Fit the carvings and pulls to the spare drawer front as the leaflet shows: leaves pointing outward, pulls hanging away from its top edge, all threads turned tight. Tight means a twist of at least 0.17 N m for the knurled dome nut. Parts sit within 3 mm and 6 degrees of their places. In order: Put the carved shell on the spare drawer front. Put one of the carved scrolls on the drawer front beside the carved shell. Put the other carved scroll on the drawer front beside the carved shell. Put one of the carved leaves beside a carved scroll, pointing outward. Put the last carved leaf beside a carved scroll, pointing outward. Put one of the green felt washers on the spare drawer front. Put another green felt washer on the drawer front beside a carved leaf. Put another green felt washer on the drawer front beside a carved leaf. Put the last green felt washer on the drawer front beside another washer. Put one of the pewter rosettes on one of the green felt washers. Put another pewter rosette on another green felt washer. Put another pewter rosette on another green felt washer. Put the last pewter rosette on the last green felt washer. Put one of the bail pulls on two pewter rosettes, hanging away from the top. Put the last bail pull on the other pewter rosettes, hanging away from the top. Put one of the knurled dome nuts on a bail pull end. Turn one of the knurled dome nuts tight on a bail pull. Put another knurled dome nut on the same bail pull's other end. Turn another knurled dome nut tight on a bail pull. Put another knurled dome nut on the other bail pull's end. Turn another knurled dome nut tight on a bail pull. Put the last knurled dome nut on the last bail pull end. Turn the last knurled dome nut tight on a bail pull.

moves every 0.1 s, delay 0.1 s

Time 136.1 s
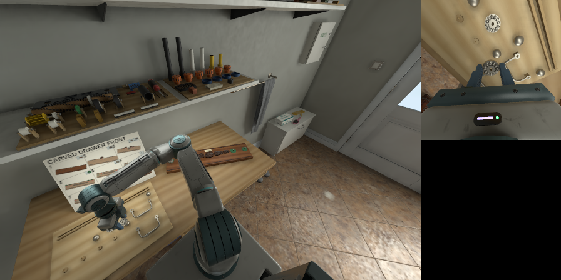C542 R405674312500600500485500599037e472614369

R527501558500499500500e557501516
R527500558e556502512
R526499558501499500500e552500508
R526500557e548498504
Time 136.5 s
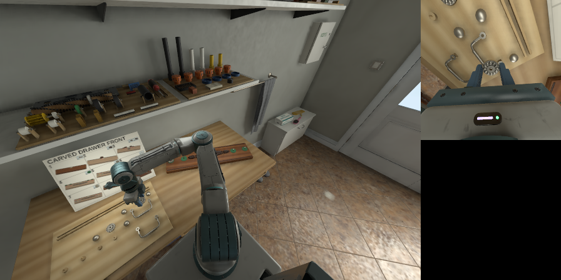C542 R416674337499600500484500599037e496614374

R526500557500499500500e545499501
R527500558500499500500e542502499
R526499558500499500500e539501498
R526500558e534499496
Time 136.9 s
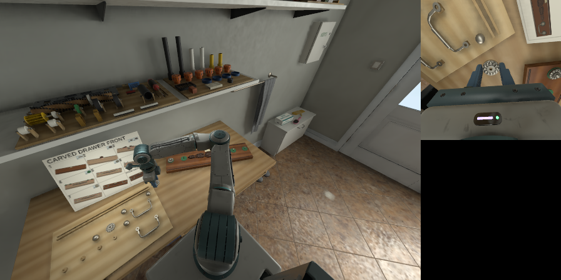C542 R428674361499600499482501598037e515615374

R526501558501499500500e528500496
R526500557e524500495
R525498554501499500500e520498496
R524500550e514502497
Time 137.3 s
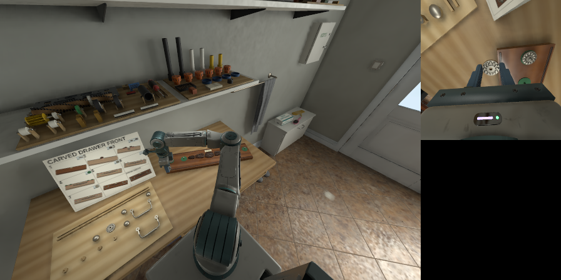C542 R439673386500600500481500598037e526613372

R521499546500499500500e509500498
R518502539e507500498
R514501532e504501499
R512501526501500500500
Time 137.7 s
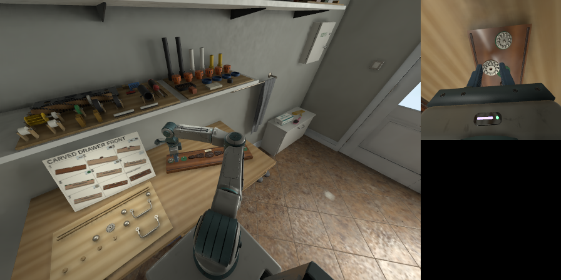C542 R447673403500600499480501598037e529614372

R509503520
R506506513
R503503507
R501501503
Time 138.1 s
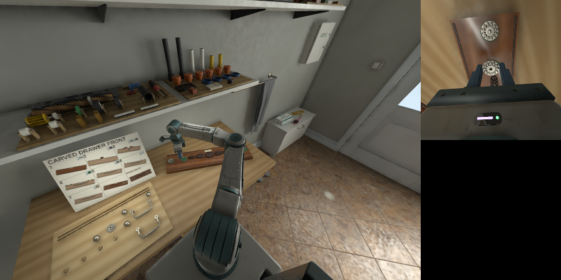C542 R450676409500600500480500598037e529615371

hold
hold
hold
R505502501
R510504502
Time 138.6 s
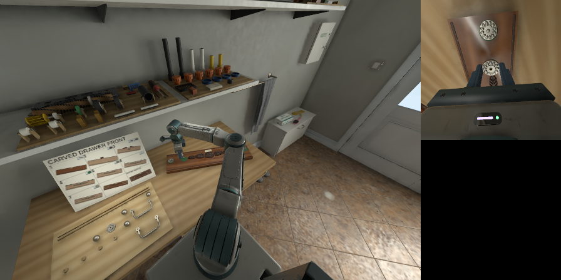C542 R450676409500600500480500598037e530615371

R511506503
R508506502e506507498
R504507501
R501506500
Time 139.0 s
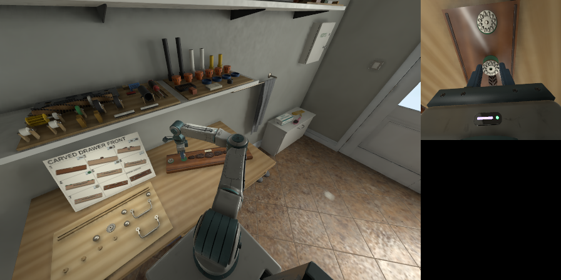C542 R454678411500600500480500598037e532617371

R500506500
R500507499
R500511500
R500514500
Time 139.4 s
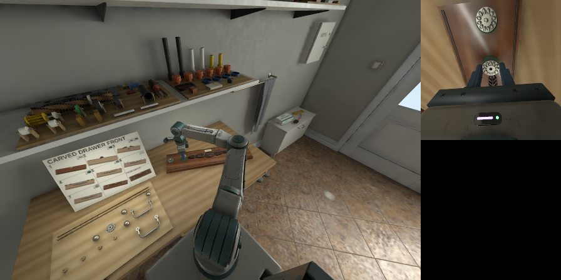C542 R454681410500600500480500598037e532618371

R500512500
R500507500
hold
R500501500
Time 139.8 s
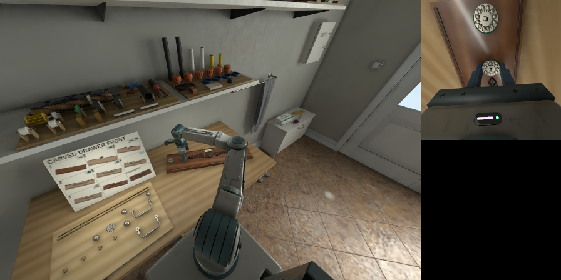C542 R454685411500600500480500598037e532620371

hold
hold
R500501500500500500510
R500501500500500500509
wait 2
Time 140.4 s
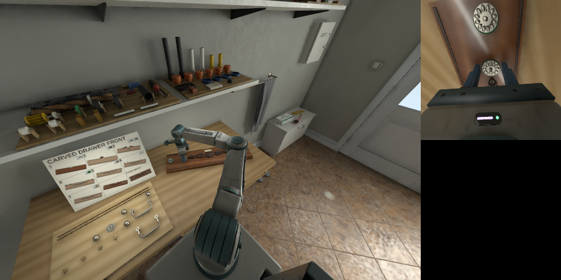C542 R454686410500600500480500598046e532620371

R500495500
R500487500e500497500
R498478496500500500504e501491500
R493473489e499487501
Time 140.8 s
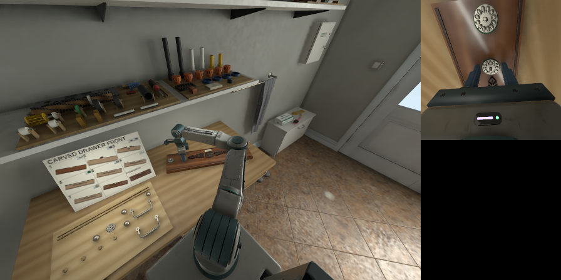C542 R454683410500600500480500598046e532619371

R484475477
R473484463e489491503
R466495452500501500500e484497504
R463499447e478500506
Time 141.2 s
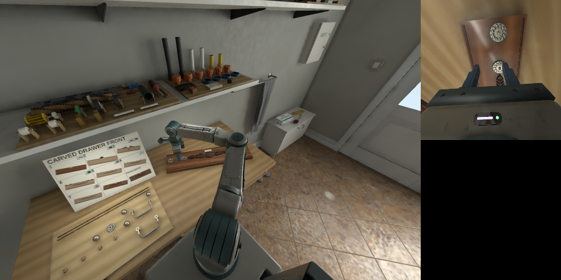C542 R446673399500600500480499598050e528614372

R463499446499502499500e472501506
R462500445e467500506
R462502445500501500500e465501505
R462500446500501500500e461499503
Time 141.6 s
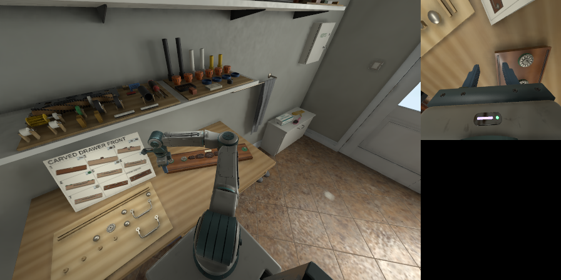C542 R432674378500600500482500598050e519615374

R462500446e456500502
R462500445499502500500e454501500
R462499445e450500497
R462501445500501500500e448500494
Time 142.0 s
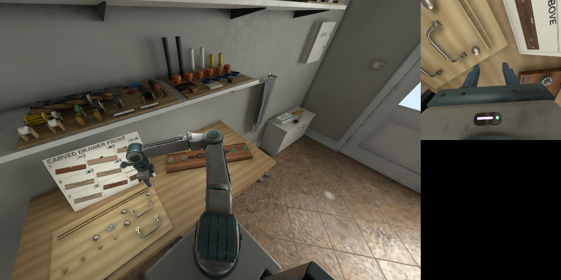C542 R413674352500600500485500599050e495614374

R462500446500501500500e446499490
R462500446e445499486
R463499447500501501500e448501484
R465500450500502501500e450502481
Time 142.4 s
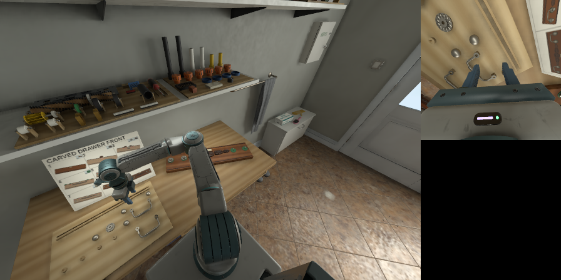C542 R397672329500600500486500599050e471612369

R469502455e456501480
R473506461
R479508469e470506483
R485513478e479509487
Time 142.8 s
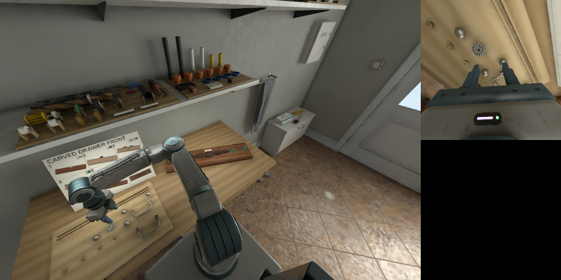C542 R384674311500600501488499599050e454614360

R491516487500501500500e487509492
R496515494
R499509499
R500504500
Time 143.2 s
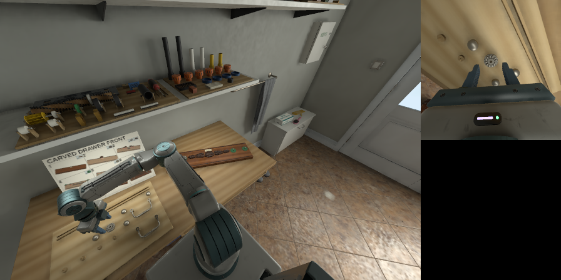C542 R381680306501600501489499599050e450616358

hold
hold
R500509501
R501518501e502511501
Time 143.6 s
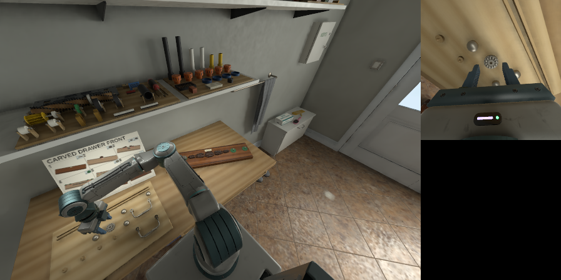C542 R380681306500600500489500599050e450617358

R501519501499500500500e501514500
R500514500
R500509500
R500506499
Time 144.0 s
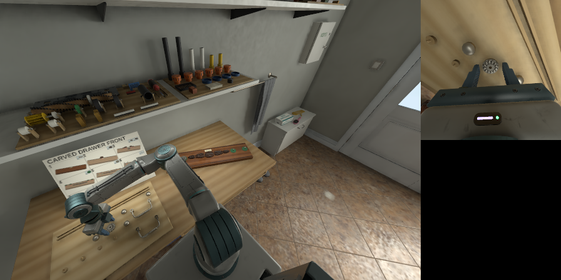C542 R380688306500600500489500599050e451622358

hold
R500501500500500501473
hold
hold
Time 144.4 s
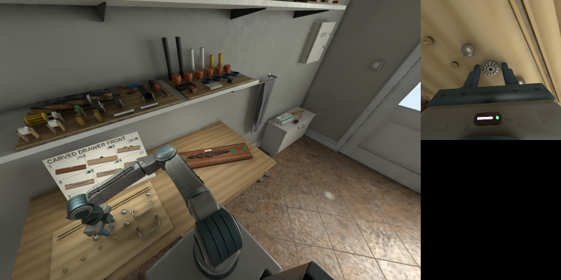C542 R380690306499600500489500599035e451622358

hold
R501499500
R501492500
R500482500
R501472501e499486502
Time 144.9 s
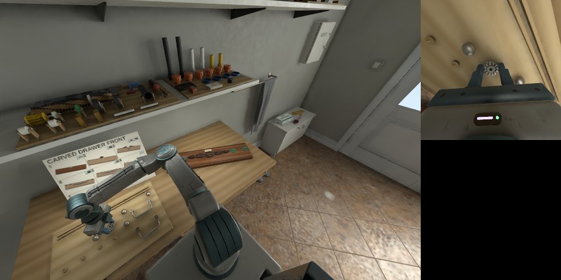C542 R381688306499600500489500599034e451621358

R504466503e504484504
R518469514500499499500
R533477526e534488520
R543488535e549494526
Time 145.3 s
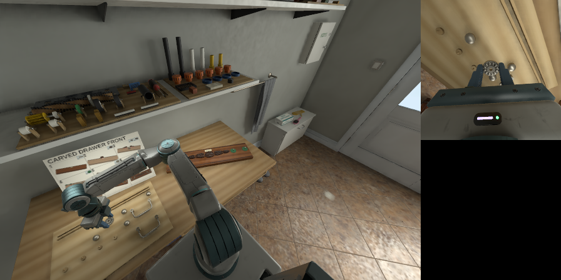C542 R388674312500600500488500599034e459613363

R548496538500499500500e557499526
R550500539e560499522
R550501539e562501518
R550500539500499499500e565501514
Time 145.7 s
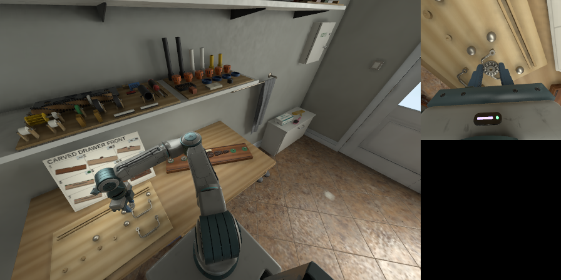C542 R409673328499600500487500599034e484613372

R550499539e566498509
R550501539e565501504
R549500539500499500500e566501499
R550501539e566501494
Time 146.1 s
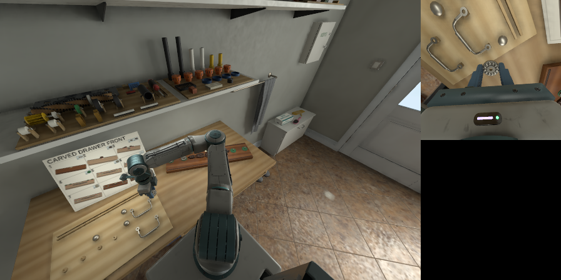C542 R430674344499600500485500599034e513614374

R550500539e562499489
R549499539500499499500e560499486
R549500539e556500482
R550500539e553499480
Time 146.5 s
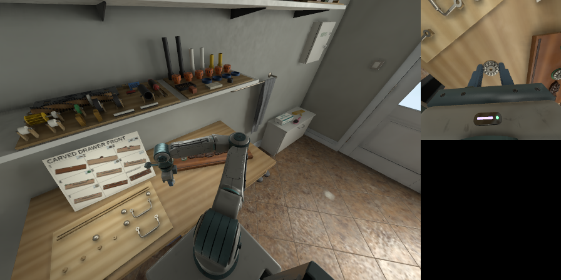C542 R451673361500600500484500599034e539613368

R550501538500499500500e549501477
R549499539e545499476
R550501539e539502476
R550499540e533498477
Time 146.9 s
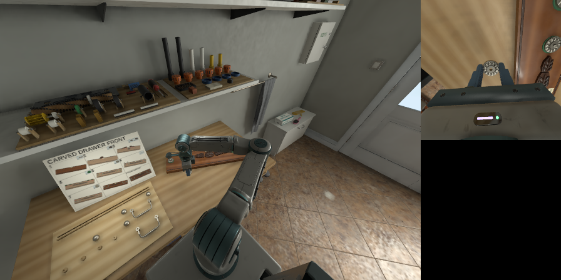C542 R473674378499600499483501599034e559615358

R550500539501499500500e529500478
R549500539e524501480
R549500539e519499483
R549500539500499499500e515499486
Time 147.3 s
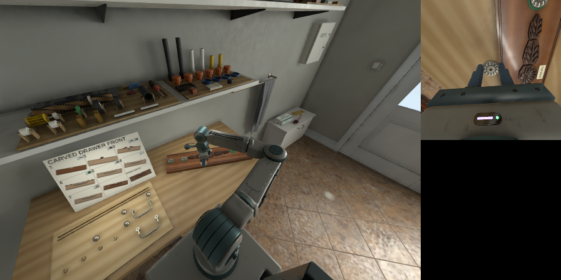C542 R494673394499600500482500598034e570614349

R549498539e513500488
R549500538501499500500e509501491
R548501538e505500495
R545501535e503502497
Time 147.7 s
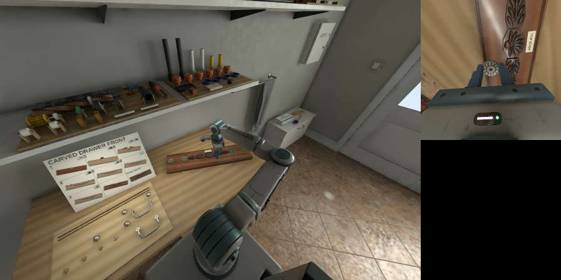C542 R516674411499600499480500598034e574615345

R540499532e500500500
R535500528501499499500e498499502
R530501525e496501504
R524502520
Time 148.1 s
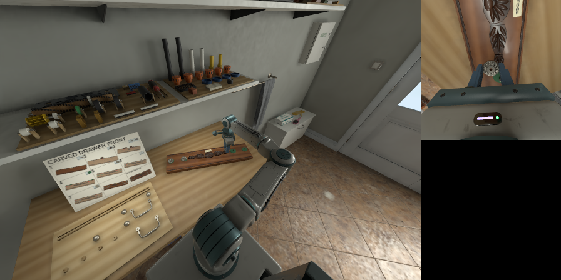C542 R532674423500600500480500598034e573616346

R518503515500500500500
R512504510
R507505506
R503503503
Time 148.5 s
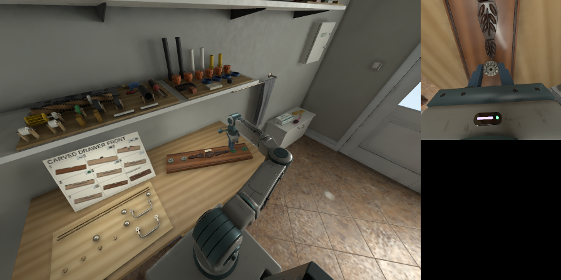C542 R538676428500600499480500598034e572616347

R501500501
hold
hold
R505501501
R511503502
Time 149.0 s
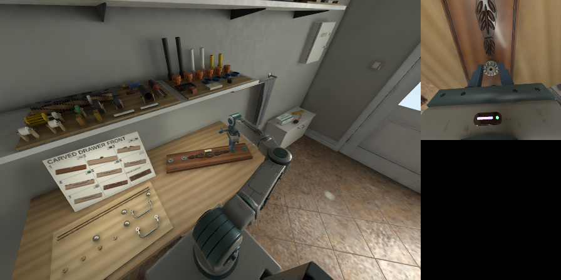C542 R539676428500600500479500598034e572616347

R512505503
R508506502
R503506501
R501506500
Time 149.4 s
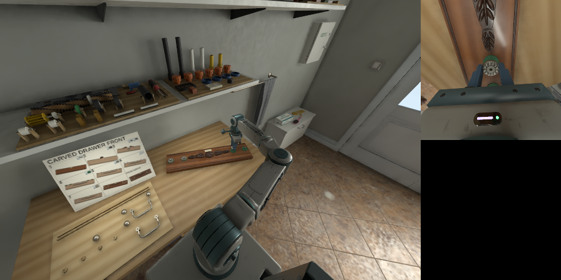C542 R542679429500600500479500598034e572617347

R501506500
R500507500e502507500
R500510500e500511499
R500514500e500508499
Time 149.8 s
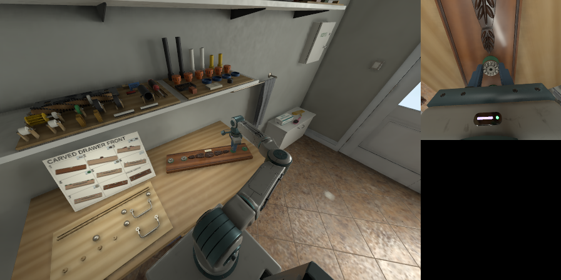C542 R542682429500600500480500598034e572620347

R500512500e500506499
R500507500
R500502500
hold
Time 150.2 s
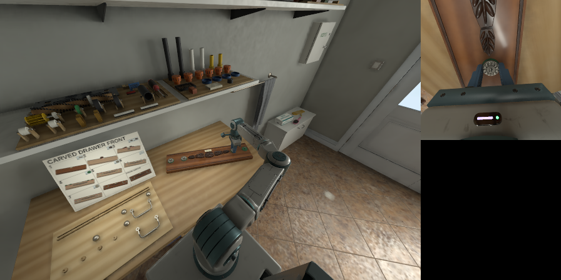C542 R543685429500600500480500598034e572621347

hold
R499501500500500500512
hold
hold
hold
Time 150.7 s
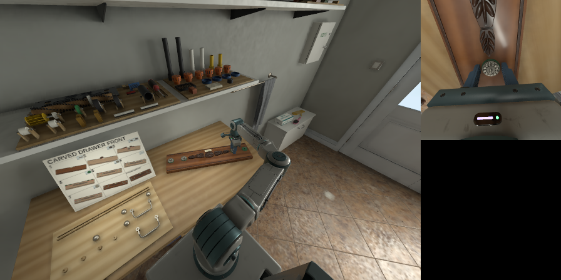C542 R542686429500600500480500598046e572621347

R500494500
R500485500
R497477496500500500504
R491472489
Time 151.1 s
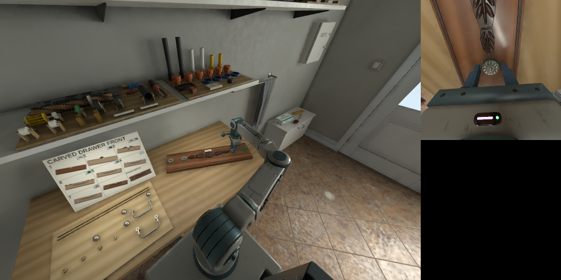C542 R542682429500600500480500598048e572618347

R480476479e508489492
R468486467e511495488
R459495459e511500488
R456498454500501500500e508499491
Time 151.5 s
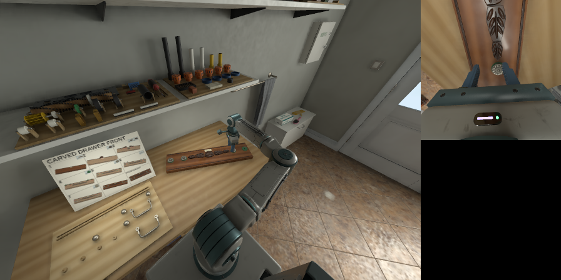C542 R532673418500600500480500598050e576614342

R454500453e506499493
R454501452499501500500e502501498
R453500453e498500502
R453500453e495498506
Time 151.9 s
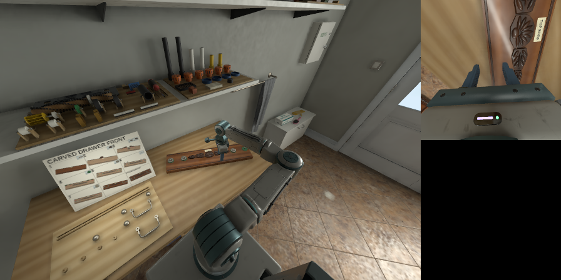C542 R512674399500600501481499598050e578615341

R453501452e490501511
R453499453499501500500e487500515
R453501453e482499519
R453501453e476500523
